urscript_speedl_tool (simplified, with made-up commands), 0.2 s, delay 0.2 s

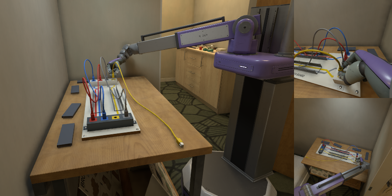R -210 291 1207, 15 70 -70, -98 1 -20, 0, tips 16 41 121, 16 64 122, 7 33 70, -8 29 64, -17 31 57. Base. Camera 349, 0 35 94, 100 0 0

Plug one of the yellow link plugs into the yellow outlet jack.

speedl(in_tool([-0.024, 0.002, 0.017, 0.00, 0.00, 0.00]), a=5)
rq_move(255)
set_thumb([0.009, 0.060, -0.045])
set_index([0.012, -0.074, -0.041])
set_middle([0.000, 0.000, 0.000])
set_ring([0.000, 0.000, 0.000])
set_little([0.000, 0.000, 0.000])
set_base([0.000, 0.000, 0.00])
